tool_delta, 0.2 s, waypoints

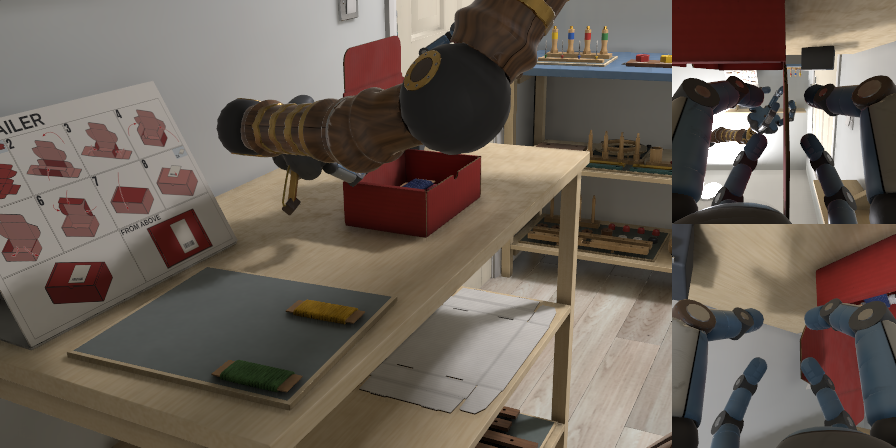R 188 318 1653, -67 70 -23, -24 -50 -83, 65, tips 0 -43 179, 43 -1 179, 0 42 179, -42 0 179. L -2 340 1368, 48 31 82, -73 67 18, 64, tips 0 42 179, 42 0 179, 0 -42 179, -42 0 179. Base. Camera 485, -2 33 94, 100 5 0

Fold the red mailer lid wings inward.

R500501500500500500499t500500500i500500500m500500500r500500500 L499500500500500500501t500500500i500500500m500500500r500500500 B500500500
